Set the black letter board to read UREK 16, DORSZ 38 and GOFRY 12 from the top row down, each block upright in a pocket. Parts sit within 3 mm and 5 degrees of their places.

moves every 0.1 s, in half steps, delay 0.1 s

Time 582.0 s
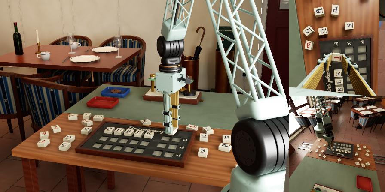C519 R521656595501600499459499409043e542471538

R478518508502476504500
R488522504502488502500
R496520500502496502500
R498516500
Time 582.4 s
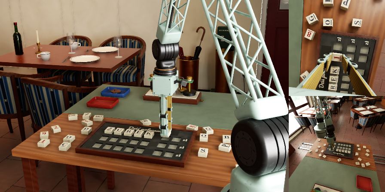C519 R518660596500600500470500405043e539474541

hold
hold
hold
R500500502
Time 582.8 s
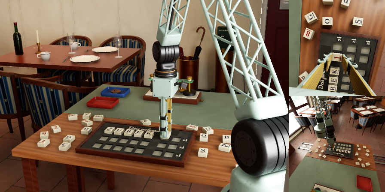C519 R518661596500600500470500405043e539474541

hold
hold
R500502500
R502504500500498500500
R502506500
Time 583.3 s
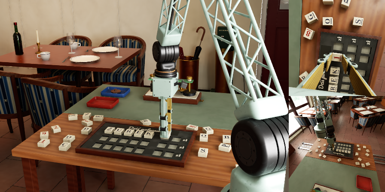C519 R518662596500600500470500405043e539475542

R502508500
R500510500
R500510500
R500508500
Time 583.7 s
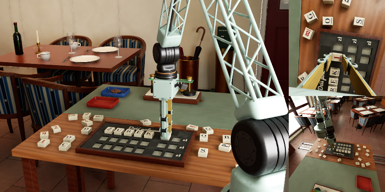C519 R518663596500600500471500404043e539476543

R500506500
hold
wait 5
R500500500500500500513
hold
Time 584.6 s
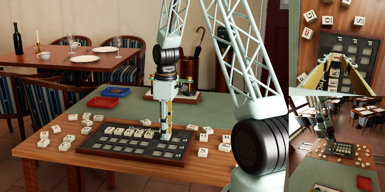C519 R518664596500600500471500404043e538476544

hold
hold
R500496500
R500484500
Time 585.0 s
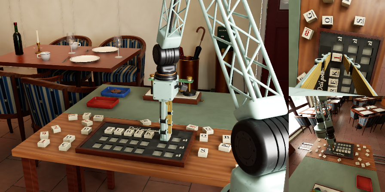C519 R518664596500600500471500404056e538476544

R496474500500502500500
R484472502500510500500
R462478505498522500500
R428486509498540500500
